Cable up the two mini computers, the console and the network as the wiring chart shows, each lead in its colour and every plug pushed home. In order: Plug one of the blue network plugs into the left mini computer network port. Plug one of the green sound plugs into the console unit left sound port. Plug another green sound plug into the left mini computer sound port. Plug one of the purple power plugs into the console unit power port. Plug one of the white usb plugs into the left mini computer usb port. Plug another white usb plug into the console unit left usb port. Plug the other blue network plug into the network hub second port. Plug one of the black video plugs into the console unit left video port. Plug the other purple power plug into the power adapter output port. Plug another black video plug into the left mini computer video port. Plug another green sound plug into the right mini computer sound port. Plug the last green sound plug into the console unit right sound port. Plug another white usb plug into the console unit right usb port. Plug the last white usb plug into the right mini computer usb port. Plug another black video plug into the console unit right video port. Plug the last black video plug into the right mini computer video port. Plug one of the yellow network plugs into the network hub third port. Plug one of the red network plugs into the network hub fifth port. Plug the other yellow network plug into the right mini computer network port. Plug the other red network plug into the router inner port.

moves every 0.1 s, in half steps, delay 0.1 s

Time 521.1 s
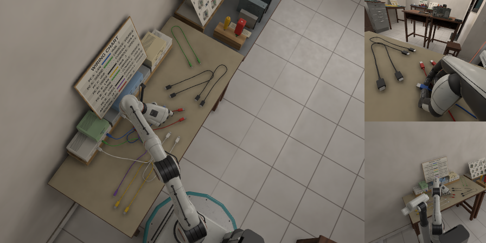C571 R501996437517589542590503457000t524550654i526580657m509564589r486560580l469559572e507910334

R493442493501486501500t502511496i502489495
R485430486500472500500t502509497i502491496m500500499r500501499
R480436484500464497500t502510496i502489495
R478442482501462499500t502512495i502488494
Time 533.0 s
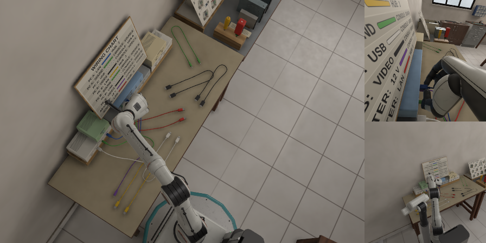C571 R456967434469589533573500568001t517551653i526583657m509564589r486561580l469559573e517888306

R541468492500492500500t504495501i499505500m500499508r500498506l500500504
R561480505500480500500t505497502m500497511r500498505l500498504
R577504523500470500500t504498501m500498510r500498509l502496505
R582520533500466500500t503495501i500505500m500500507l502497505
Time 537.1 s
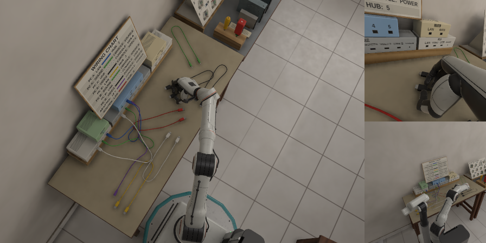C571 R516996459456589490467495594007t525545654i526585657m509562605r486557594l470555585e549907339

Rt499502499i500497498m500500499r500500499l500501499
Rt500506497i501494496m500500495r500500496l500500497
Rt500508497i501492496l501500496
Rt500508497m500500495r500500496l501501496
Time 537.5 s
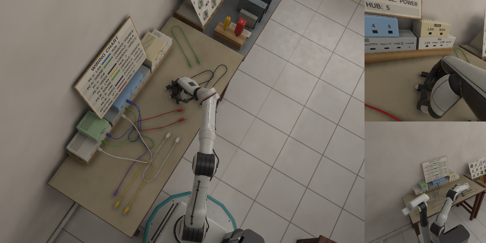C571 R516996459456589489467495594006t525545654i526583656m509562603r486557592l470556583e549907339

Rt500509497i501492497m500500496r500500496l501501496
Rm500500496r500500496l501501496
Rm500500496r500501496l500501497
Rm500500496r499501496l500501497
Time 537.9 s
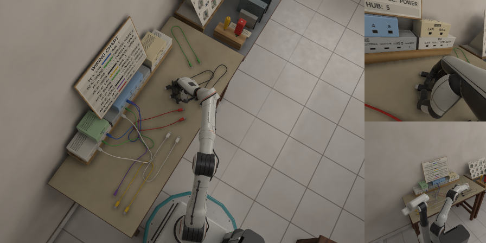C571 R516996459456589490467495594005t525546654i526582656m509562597r486557586l470556578e549907339

Rm500500496r499501496l500501497
Rm500500496r499501496l500501497
hold
R500496497t500511496i502491496m500502498r500502498l500501499
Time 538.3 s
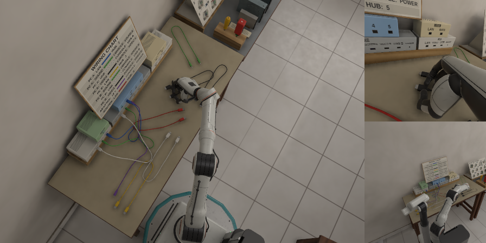C571 R516996459456589490467495594005t525546654i526582656m510562592r486558581l469558574e549907339

R496478493501502499500t501514495i503488494r500502499
R490456488501506496500t501513495i502489494r500502499l500501499
R476440472504512490500t501511496i501490495m500500499
R463436454506520481500t501512495i501488494
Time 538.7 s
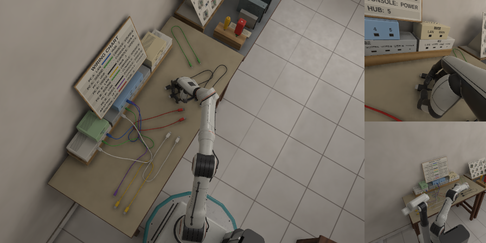C571 R515992458457590491469494595005t525547654i526582656m509564589r486560580l469559573e548904336

R454440443505524477500t501514494i502487494
R452448444503524476500i503486493
R454460446502524480500
R457472449502522486500
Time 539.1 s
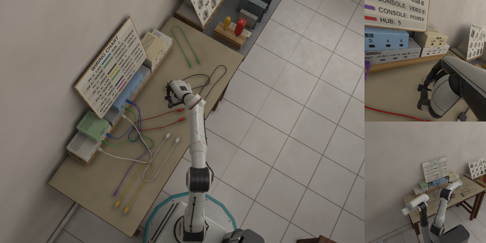C571 R507980448469595501485494599005t525547654i526582657m510564589r486561579l469560572e540889317

R459480450501520490500
R456486450498520493500
R459492450498520496500
R459498450500522497500
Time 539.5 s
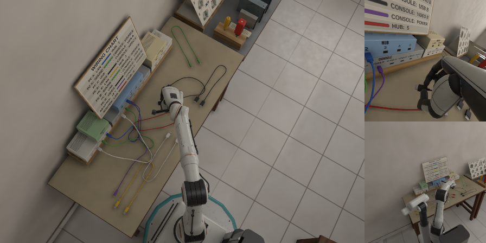C571 R498976438476597507501493600005t525547654i526582657m510564589r486561579l469560572e535884304

R457498449500522497500
R454498446499522499500
R453498445499524499500
R450500442500526500500
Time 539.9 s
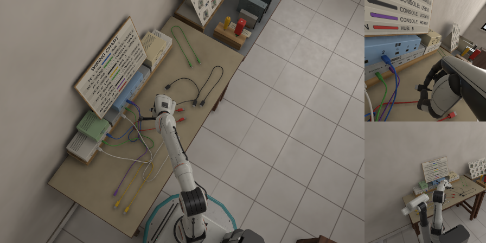C571 R489975427478597511517493598005t525547654i526582657m510564589r486561579l469560572e534881294

R443502432501530501500
R438504426502532507500
R438506428506530514500t503514493i502487493
R443508435510528518500
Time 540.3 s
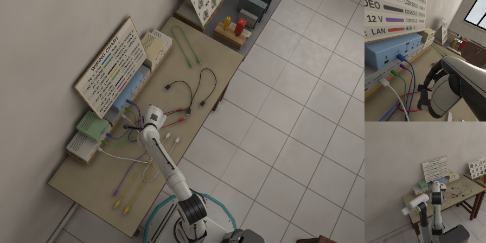C571 R477976413479596518539492592005t525547654i526582657m510564589r486561579l469560572e533880287

R442512442511524521500
R439516454511522521500
R441520478506514514500
R451520503503506506500
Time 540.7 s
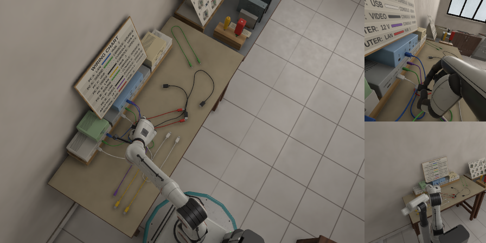C571 R464977402469590531557491581005t525547654i527582657m510564589r486561579l469560572e532879284

R472514509
R493504504
Rt501515494i502485492
Rt500511496i501488495
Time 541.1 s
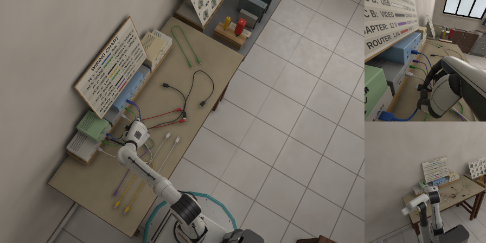C571 R457981402468589534560491580005t526547654i527582657m510564589r486561579l469560572e527881288

Rt500507498i501492497r499501499
hold
R500498500
R490498505t501508497
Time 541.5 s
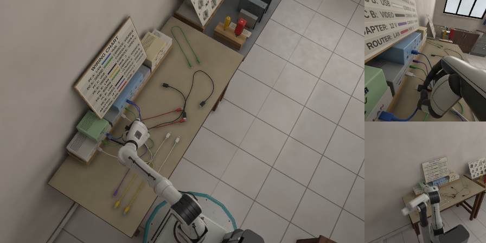C571 R457980402468589533560491580005t524546655i526582657m510564589r485561579l469560572e527880288

R478498509500500503500
R469498515
R467496518501502501500
R468496517
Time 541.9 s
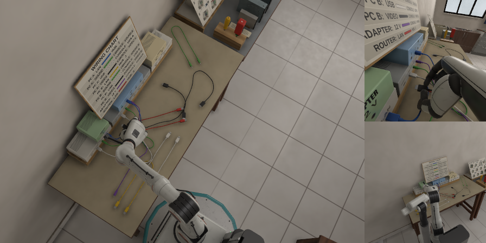C571 R453980404467588533560492580005t524546655i526582657m510564589r485561579l468560572e524881290

R474498514501500501500t501509497i501491496
R483498509t501508497i501492496
R492498506
hold
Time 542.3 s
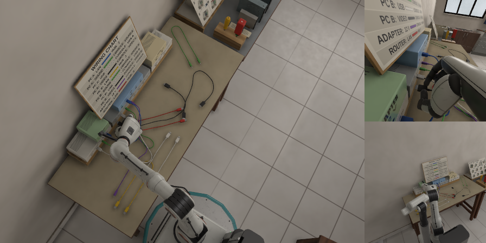C571 R447980408467588534560492579005t524546655i526582657m510564589r485561579l468560572e520883294

hold
hold
hold
hold
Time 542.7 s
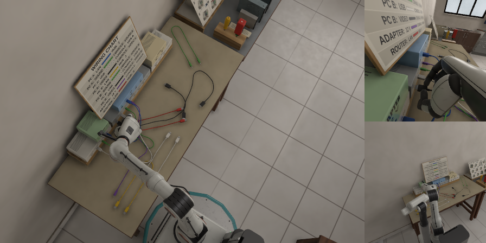C571 R446980408467588534560492579005t524546655i526582657m510564589r485561579l468560572e520883294

R500496500
R500494500
R500496500
R499498501
R497498503
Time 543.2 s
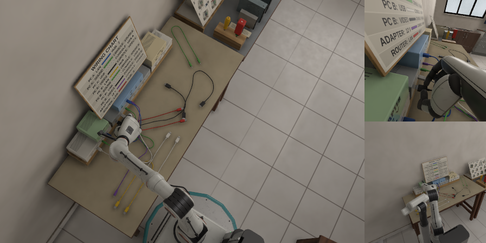C571 R446980408467588534560492579005t524546655i526582657m510564589r485561579l468560572e520883294

R497498503
R496498502
R494498503
Rt501509496i501490495
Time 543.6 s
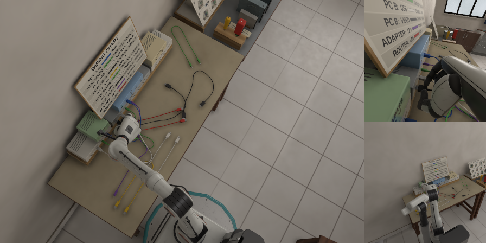C571 R445980409467588534560492579005t524547655i526582657m510564589r485561579l468560572e519883295

Rt502511496i502489495
Rt502513495i502487494
Rt503514495i503486493
Rt503515494i503485492
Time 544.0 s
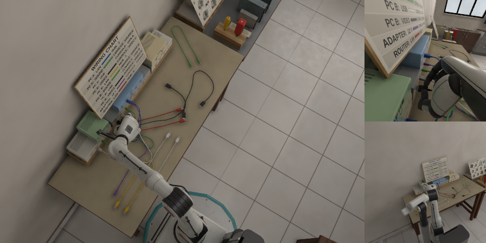C571 R445979409467588534560492579005t523547655i525582657m510564589r485561579l468560572e519884295

Rt503516493i503484491
R497500500t503519491i503481489m500500501r500500501
R492500503501502501500t505528485i506473482l501499501
R486500506501504501500t506530483i507471480
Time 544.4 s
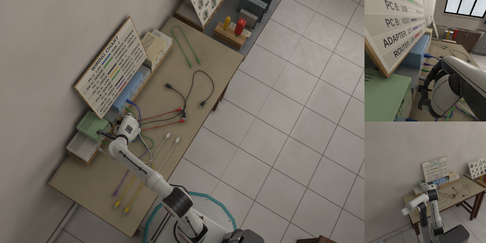C571 R445979409467588534560492579005t523547655i525582657m510564589r485561579l468560572e519884295

R485500505503506500500t506531483i507470480l501500500
R485500505504510501500r500500499
R485500505504510501500
R483500506506510500500
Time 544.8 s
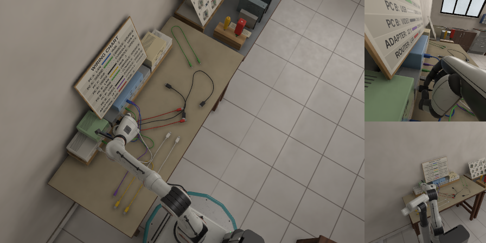C571 R444980410468587538565491576004t521548654i525582658m509564590r485561580l469559572e516885296

R483500506504508498500
R486500506504506498500
R488500507503504500500
R488502507503504500500
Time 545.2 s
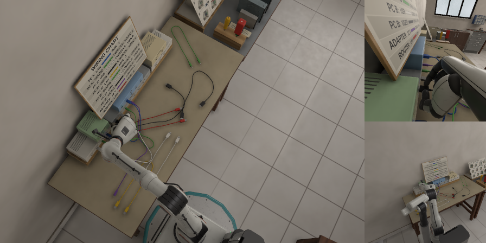C571 R442979410471586542569489571004t519548654i525583658m509564590r486561580l469559572e513886297

R486502509501504499500
R486502509501504499500
R486502509
hold
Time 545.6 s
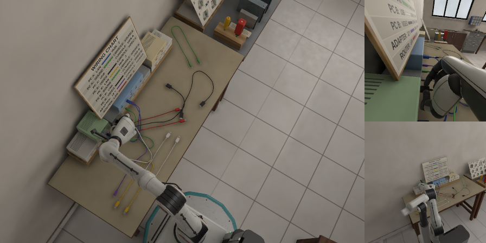C571 R442979411472585544571487569003t517549653i525583658m509564590r486561580l469559572e512887298

R486504509
hold
hold
R499502501t508522490i505475485
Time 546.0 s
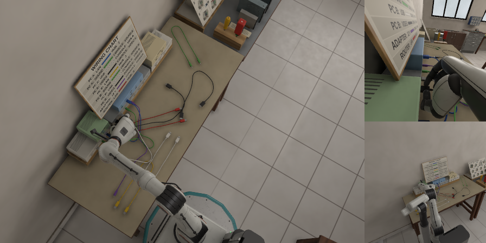C571 R442979411472585545572487569003t517549653i525583659m509564590r486561580l469559572e511887298

Rt503508497i502491496
R496504502500502500500t500499500i499500500
Ri499502500
R500504500t500497500i499502500
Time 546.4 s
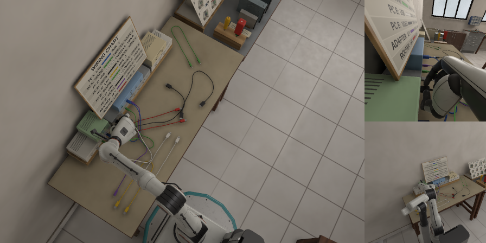C571 R442979411472585545572487569003t517549653i526583659m509564590r486561580l469559572e512886298

R507500493t500497500i500503500
R519480480500496500500t501494500i499507499m500499502r500499502l500499502
R526462467500488500500t504494501i499508498m500499508r500496505
R523466455497478500500t505497501i499505498m499499508r500497509l501497507
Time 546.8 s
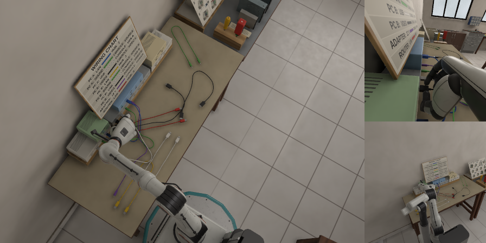C571 R443978409472585544571487569009t518545653i525588658m509563590r486560580l469559573e514885296

R514484447497468500500t504502501i500498499m499500509r500499506l501499504
R507496446497464500500t503503501m500499508r500500503l502497505
R504500446497464500500i500496500m500499505r500500503l501498504
R504500446497464500500i500498500m500500503
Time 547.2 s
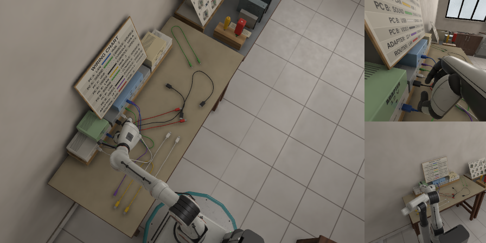C571 R445974398463586536554488583011t523544654i524591657m509562602r486557588l469556579e527880286

R502500445496464502500r500500503l500500503
R501500446494464500500m500501502r500500503
R501500449496464499500r500500503l501501502
R501500449496462499500m500500501
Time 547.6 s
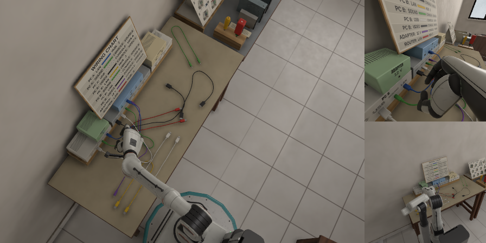C571 R445975385455586523530490595010t524545655i525589657m509562605r486557592l470555583e538879277

R501500449496462499500
R500498453497466500500
R499498458497470500500
R500500465497474500500
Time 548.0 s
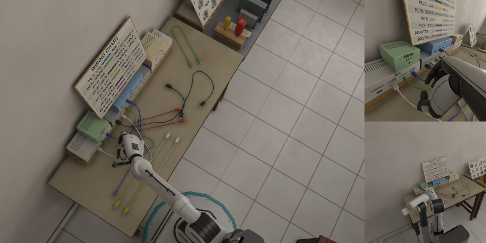C571 R445975374452587509504492600010t524544655i525589657m509562605r486557594l470555584e545879269

R500500470497480500500
R498500473497482500500
R498500473497482500500
R498500473497482500500
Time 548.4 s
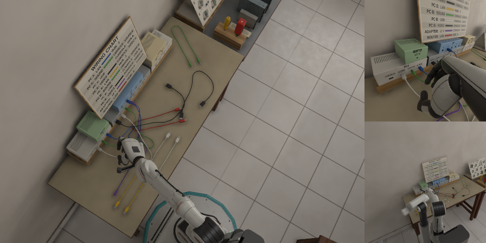C571 R445975366451587500487493599010t524544655i525589657m509562605r486557594l470555584e549879265

R498498473497480497500
R498498473497480497500
R499498469497478500500
R497500462497474500500
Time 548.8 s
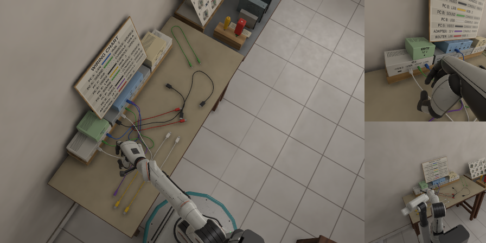C571 R445975360453588493474494596010t524544655i525589657m509562605r486557594l470555584e550880263

R497498459497472500500
R497500453499468499500
R497504448499464499500
R497508448496462499500
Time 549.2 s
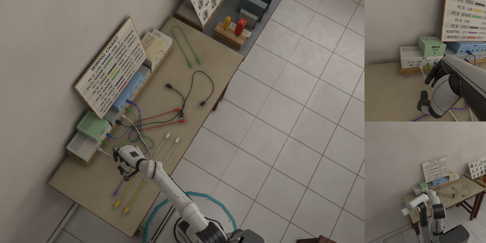C571 R445975351457588483454495589010t524544655i525589657m509562605r486557594l470555584e551880261

R497514448496462499500
R497520448497462497500
R498526446497462497500
R498530446497464497500
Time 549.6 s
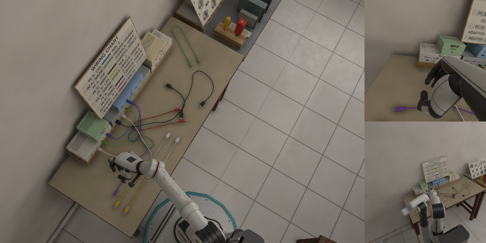C571 R445978339465589471432497573010t524544655i525589657m509562605r486557594l470555584e550880262

R498532449497464497500
R499536455496470499500
R499536469497478500500
R501526484
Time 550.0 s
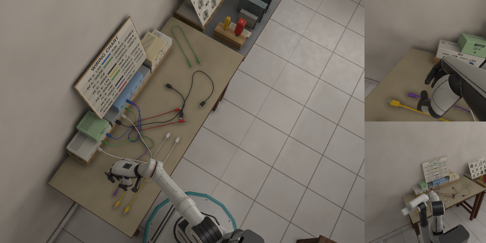C571 R445985328475589463416499554010t524544655i525589657m509562605r486557594l470555584e546879267

R501508496
hold
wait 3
R500500500
R501502501
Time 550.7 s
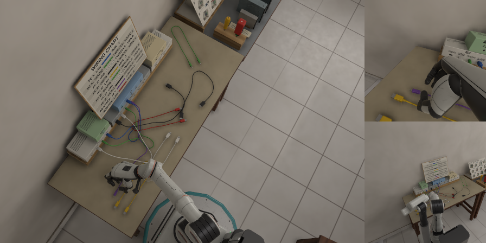C571 R445988325477589461413500549010t524544655i525589657m509562605r486557594l470555584e545879269

R501500501
hold
hold
R500500500
R497508492
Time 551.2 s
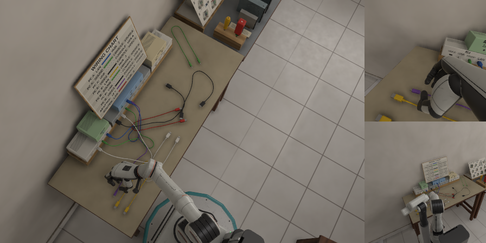C571 R445988325477589461413500549010t524544655i525589657m509562605r486557594l470555584e544879269

R491522475
R491534469499500499500
R494538480
R498530493500500500500
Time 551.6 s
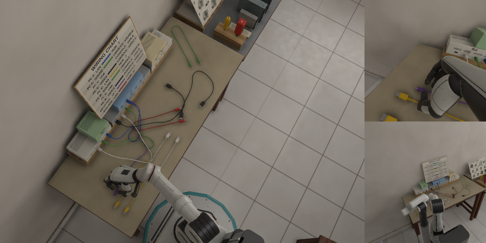C571 R443994321478589460413501549010t524544655i525589657m509562605r486557594l470555584e544879270

hold
R503504500
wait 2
Rt500504500i501495500
hold
